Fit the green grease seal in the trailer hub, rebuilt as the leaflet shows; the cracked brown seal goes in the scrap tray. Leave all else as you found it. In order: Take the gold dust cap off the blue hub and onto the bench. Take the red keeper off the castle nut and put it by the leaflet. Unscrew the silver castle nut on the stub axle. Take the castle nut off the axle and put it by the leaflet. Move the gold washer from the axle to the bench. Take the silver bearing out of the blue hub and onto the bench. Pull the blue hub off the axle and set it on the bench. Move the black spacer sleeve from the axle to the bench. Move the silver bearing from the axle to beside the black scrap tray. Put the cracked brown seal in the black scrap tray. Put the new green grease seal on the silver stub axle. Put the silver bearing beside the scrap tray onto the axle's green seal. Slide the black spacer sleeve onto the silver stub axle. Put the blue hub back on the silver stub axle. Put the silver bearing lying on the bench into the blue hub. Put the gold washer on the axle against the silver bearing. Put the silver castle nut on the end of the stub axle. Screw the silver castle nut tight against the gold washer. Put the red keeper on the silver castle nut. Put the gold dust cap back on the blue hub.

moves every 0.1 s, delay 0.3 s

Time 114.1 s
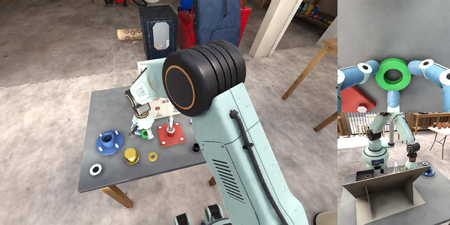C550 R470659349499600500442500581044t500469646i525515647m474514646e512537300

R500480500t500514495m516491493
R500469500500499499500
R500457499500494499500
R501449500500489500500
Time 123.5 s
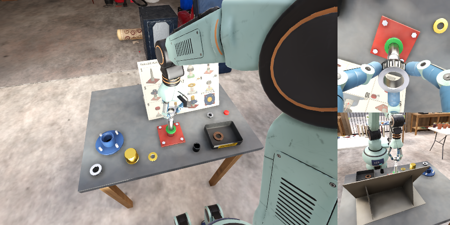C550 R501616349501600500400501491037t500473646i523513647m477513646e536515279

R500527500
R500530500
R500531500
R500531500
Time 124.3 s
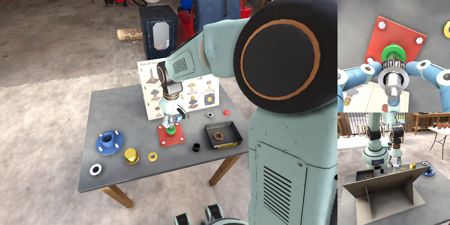C550 R501637349500600500400500491037t500473646i523513647m477513646e532520288

R500509500t500505499i493496498m506496498
R500503500t500499500i501501500m499500500
R500501500t500497500i503502500m497501500
Rt500495500i504502500m496502500
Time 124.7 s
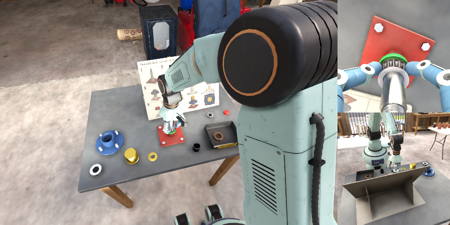C550 R501645349500600500400500491038t500473646i523513647m477514646e530523292

Rt500487500i512507500m489507500
Rt500489499i510506499m491506500
Rt500493499i507504499m493504500
Rt500499500m498501500
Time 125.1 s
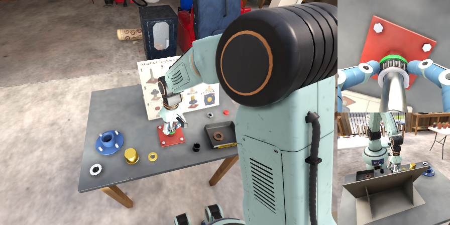C550 R501645349500600500400500491046t500469647i526515647m474515646e530523292

R500495500
R500482500
R500467500
R500454499
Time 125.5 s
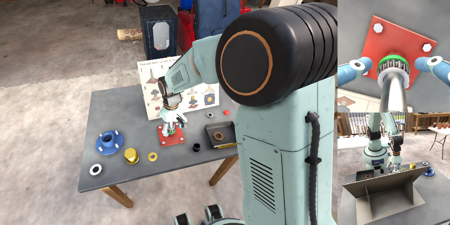C550 R501645349500600500400500491064t500460646i535520646m466520646e530523292

R502449498500501500500t500505500i496498500m504498500
R509452494500502500500
R518463486499504500500t500505500i496498500m504498500
R530483477499508500500t500504500i496498500m504498500
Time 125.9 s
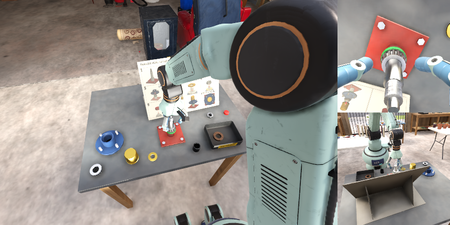C550 R501629349500600500400500491064t500460647i535520646m466520646e534517283

R540501470500510500500i497498500m503498500
R543508467500511500500t500504499i495497499m505497499
R541512468499511499500t500501500i500499500m500499500
R538521471499511499500i499499500m500500501
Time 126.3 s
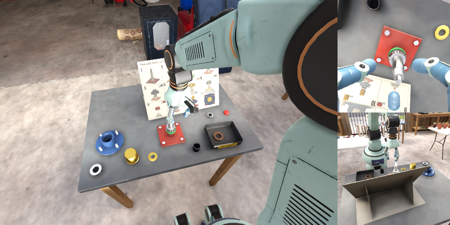C550 R513618340500600500400499502052t500467647i530518646m471517646e542510270

R530532477499511499500
R516542488500509499500
R506548496500507500500
R501543500500504500500
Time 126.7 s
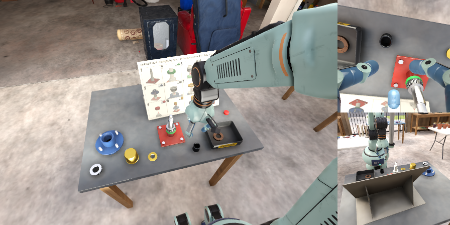C550 R529627328500600500402500518049t500468647i528516646m472516647e546508263

R500531500
R500515500
hold
R500500500500501500500
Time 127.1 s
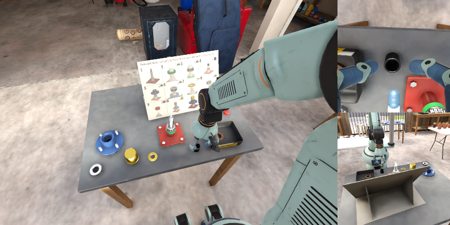C550 R531643326500600500403500525049t500468647i528516646m472516647e543512275

hold
hold
R499510506
R498521512
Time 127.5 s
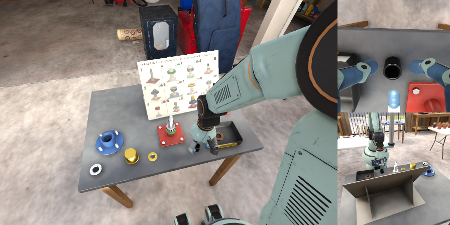C550 R531646326500600500403500526049t500468647i528516646m472516647e543513276

R498523510
R500519503t500505500i497498500m505497499
R500511499
R500504500t500505500i497498501m505497500
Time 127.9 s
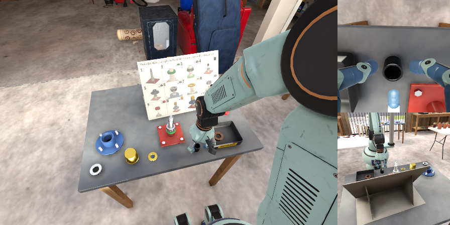C550 R530651329500600499403500526049t500468647i528516646m472516647e541516284

R500501500t500505500i497498501m504497500
Rt500505500i496498500m504498500
Rt500505500i495497500m505497500
Rt500505500i495497500m505497500
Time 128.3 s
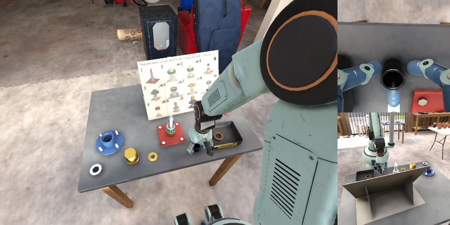C550 R530656330500600500403500526039t500473647i525514646m477514647e540518286

Rt500505500i496498500m504497500
Rt500504498i495497497m505497497
Rt500512494i485491492m515491492
Rt500519489i476486485m524486484
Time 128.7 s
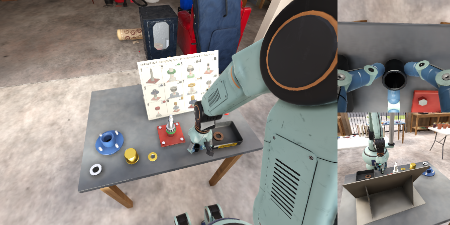C550 R530655330500600500403500526030t500478647i521512647m480511647e540518286

Rt500521489i474485484m526485483
hold
Rm525486484
hold
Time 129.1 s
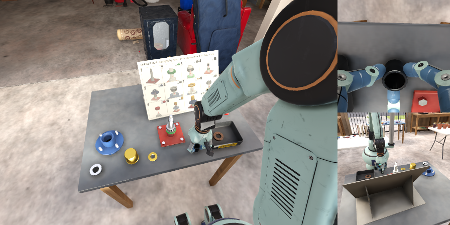C550 R530656330500600500403500526027t500480646i520511646m482510646e540518286

R500499500
R500493500
R500484500
R500471500
R500458500
R500450500
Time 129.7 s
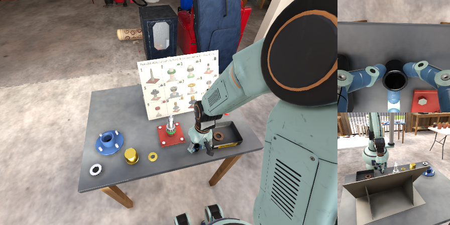C550 R530653330500600500403500526027t500480646i520511646m482511646e541516283

R498447501500499500500
R491449505499496500500
R482454512499494500500
R470466520500490500500
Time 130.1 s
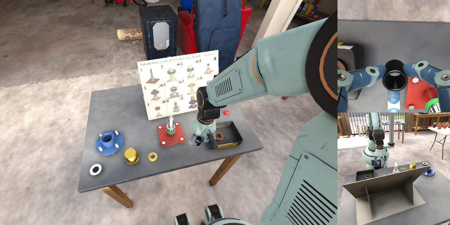C550 R530635330500600500403500526027t500480646i520511646m482511646e545509267

R461477526500487500500
R456486530499485500500
R456491530500485500500
R463494525500487500500
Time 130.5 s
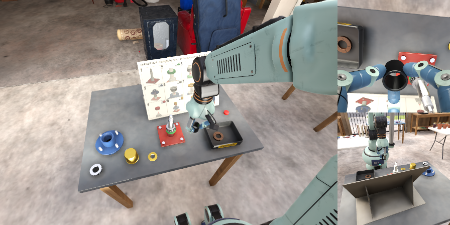C550 R520617336500600500401500514027t500480646i520511646m482511646e544509267

R472495518500491501500
R485497510501495501500
hold
R500500500
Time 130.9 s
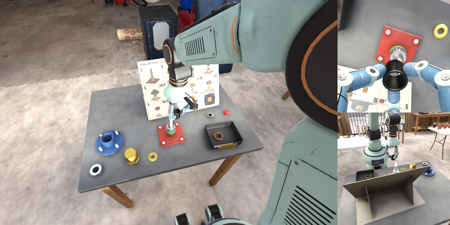C550 R503613347501600499400501494027t500480646i520511646m482511646e537514277

hold
R500501500
R501507501i473486484
R502515501
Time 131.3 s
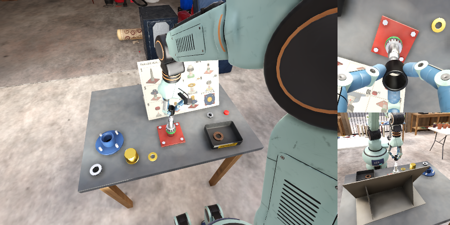C550 R501613349500600500400500491027t500480646i520511646m482511646e537514278

R502522500
R500526500
R500527500
R500528500
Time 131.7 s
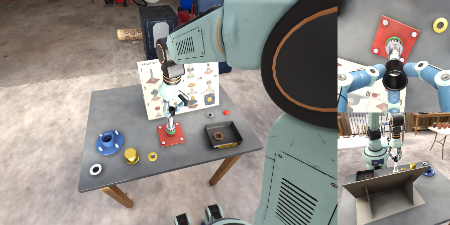C550 R501617349500600500400500491027t500480646i520511646m482510646e536515280

R500527500
R500525500
R500520500
R500514500t500515493i479489489m520490489
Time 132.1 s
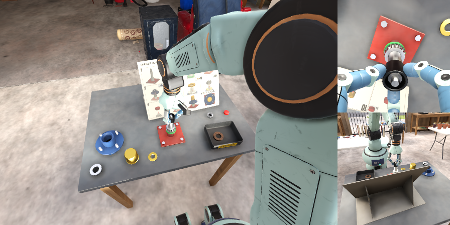C550 R501631349500600500400500491027t500480646i520511646m482510646e533518285

R500507500t500505498i493496497m507496497
R500503500t500499500i501500500m499500500
Rt500497500i503501500m497501500
Rt500495500i504502500m496502500
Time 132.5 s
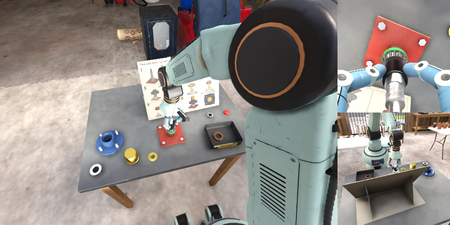C550 R501637349500600500400500491027t500480646i520511646m482511646e532520288

Rt500490500i508505500m492505500
Ri506504500
hold
R500498500i501501500
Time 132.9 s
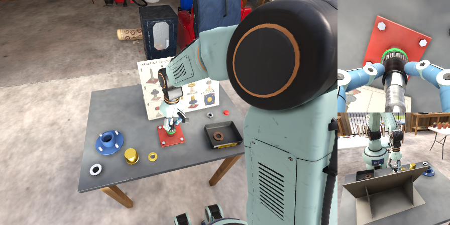C550 R501638349500600500400500491035t500476646i523513646m478512646e532520288

R500486500
R500471500
R499459500
R496455499t500493500i506503500m494504500
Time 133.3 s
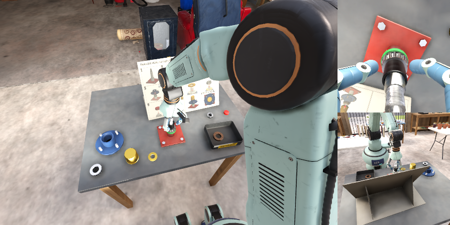C550 R501635349500600500400500491049t500468646i528516646m472516646e533520287

R479467496499499500500t500492500i507504500m493504500
R462486492499498500500
R452500490499498500500
R449507489500498500500
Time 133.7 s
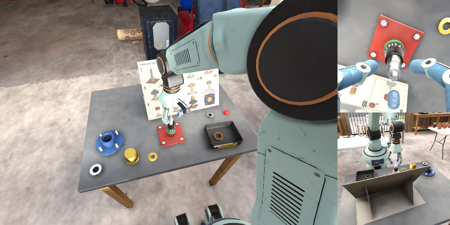C550 R499619349500600501400500491055t500465646i531518646m470518646e534516280

R450509490500498500500
R449509490500497501500
R449509490
R450509490500498501500
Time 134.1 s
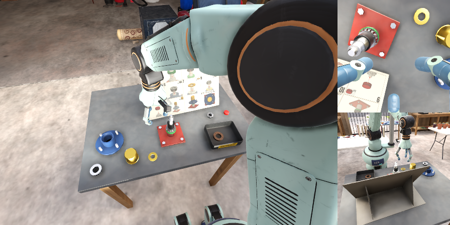C550 R479619345501600500401501488065t500460646i535520646m465520646e526519283

R450509490500497501500
R450509490
R450509489500498501500
R451511489500497501500
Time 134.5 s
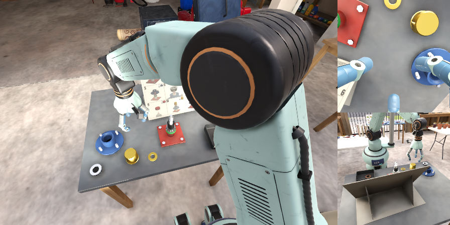C550 R454624339501600500401501483065t500460646i535520646m465520646e514526287

R459520492500496501500
R471529495500496501500
R484532497500497501500
R495528499
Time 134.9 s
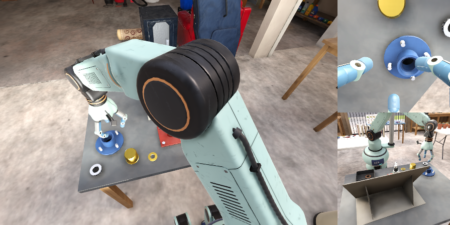C550 R435628335501600500402501480065t500460646i535520646m465520646e501536289

R501517500
hold
hold
R500500500
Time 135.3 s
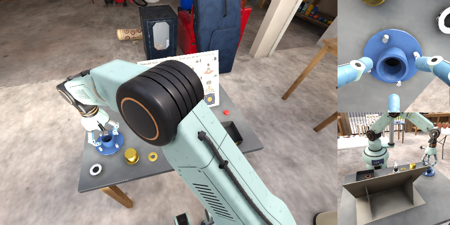C550 R430640334500600500403500477065t500460646i535520646m465520646e496541290

R499502501
R496512505
R493523509
R494527507
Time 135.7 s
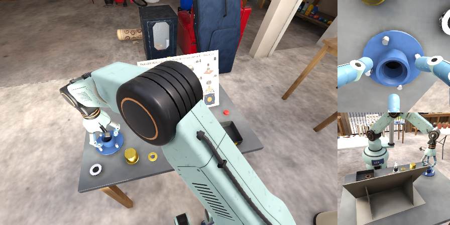C550 R430641334500600500403500477065t500460646i535520646m465520646e496542291

R498523503t500504500i496498500m504498500
R500513500
R500505499t500504500i496498500m504498500
Rt500504500i496498500m504498500
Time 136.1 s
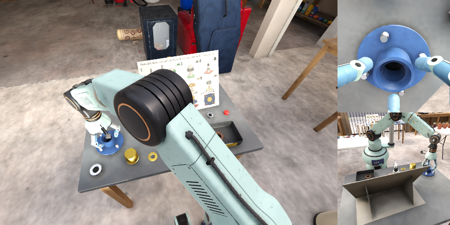C550 R428650337500600500403500477065t500460646i535520646m465520646e492548294

Rt500499500i501500500m504498500
Ri501500500m504498500
Rt500516495i480488492m520489492
Rt500534486i460477477m538478477
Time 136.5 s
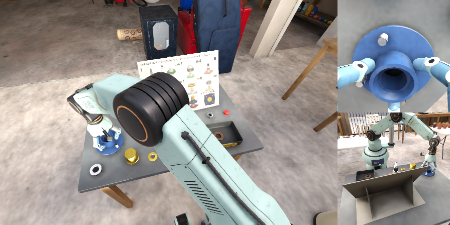C550 R428653337500600500403500477057t500463646i532519647m470518647e492549294

Rt500544475i450472460m548472459
Rt500543476i452472461m547472460
Ri452472462
R500499500500500500500m547472461
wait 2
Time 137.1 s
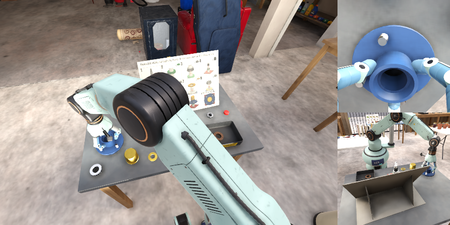C550 R428653337500600500403500476052t500466645i529518645m472517646e492549294

hold
hold
R500498500
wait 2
R500494500
R500489500
R499478500
R500467499
R501455499
R501453500
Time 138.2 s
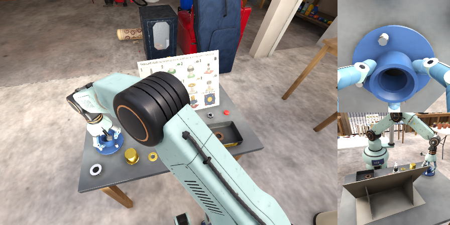C550 R428649337500600500403500476052t500466645i529518646m472517646e493547293

R501452500
R504455500
R512457502
R520462503
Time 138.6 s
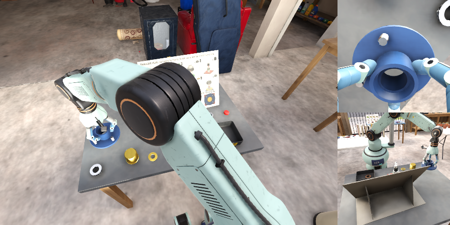C550 R428629336500600500403500476051t500466645i529518646m472517646e497541290

R529469504
R535476505
R539484506
R540488506
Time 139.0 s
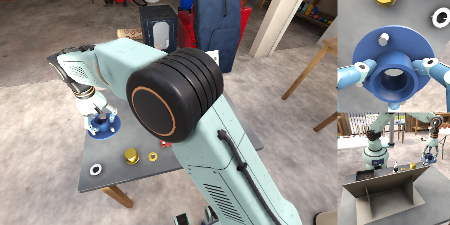C550 R436616338500600500403500476051t500466645i529518646m472517646e504532287

R541490506
R541490506t500541477i453470462
R541489506
R541489506
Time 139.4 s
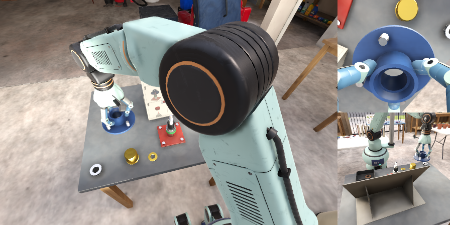C550 R453612341499600500403499476051t500466645i529518646m472517646e516524285

R541489506
R541489507
R540489506
R541490506
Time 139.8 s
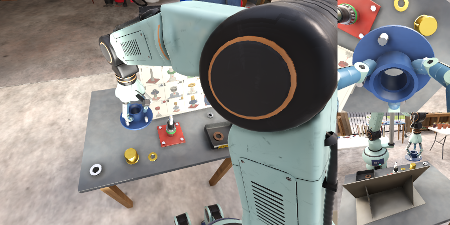C550 R471609344499600500403499476051t500466645i529518646m472517646e526519281

R541490506
R540490506
R536490505
R529491504
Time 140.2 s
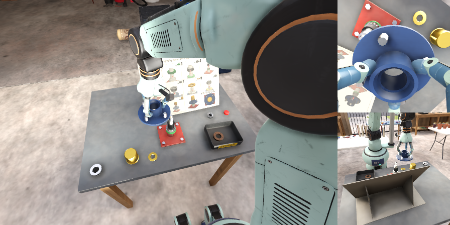C550 R490606347499600500403499477051t500466645i529518646m472517646e534515278

R517493502
R506496501500500499500
R500496500
hold
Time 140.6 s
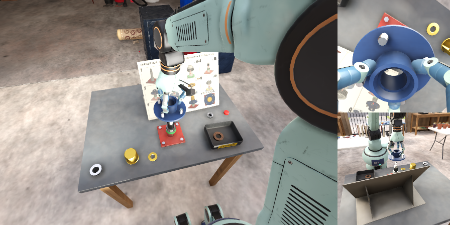C550 R500604349499600500403499477051t500466645i529517646m473517646e538513275

R500497499
R500505500
R499514500
R499521500
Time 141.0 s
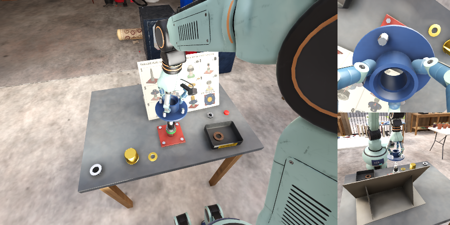C550 R501604349500600500403500476051t500466645i529518646m473517646e538513275

R500524500
R500525500
R500525499
R500525499
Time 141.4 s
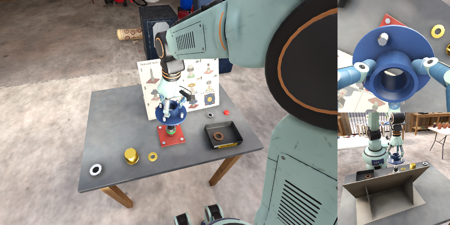C550 R500614349500600500403500476051t500466645i530517646m473517646e536515279

R501525499
R501524500
R500523500i452471461m546471461
R500518500
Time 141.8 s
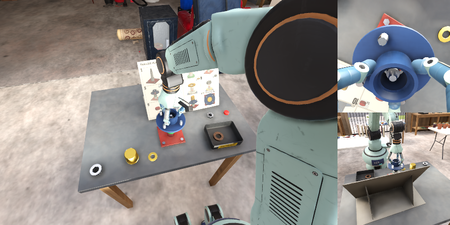C550 R500627349500600500403500476051t500466645i529518646m473517646e534517283

R500514499t500533485i461476475m538476475
R501507499t500512497i485491495m515491495
Rt500499500i501500500m500501500
R500500500t500497500i503501500m498502500
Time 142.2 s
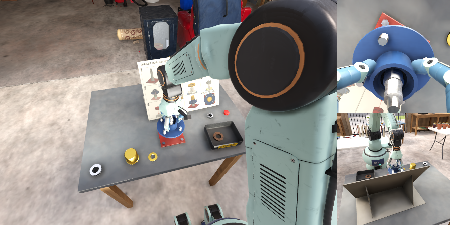C550 R500637349500600500403500476052t500466645i529518646m472517646e532521288

R500501500t500496500i503501500m498502500
hold
hold
Rt500501500m499500500
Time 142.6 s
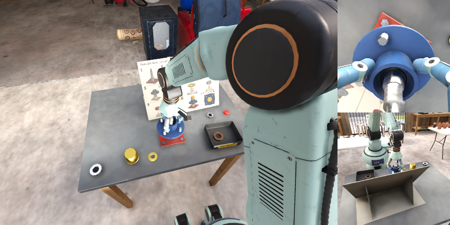C550 R500637349500600500403500476058t500462646i532519646m470519646e532521288

hold
Rt500501500m498501500
R500501500t500499500i501501500m497501500
Ri502501500m497501500
Rt500498501
hold
Ri501500501
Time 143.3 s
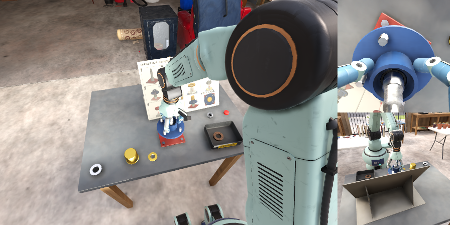C550 R500638349500600500403500476061t500461646i533520646m467520646e532521289

R500493500m499500500
R500482500
R500471499
R500461499
R500461500
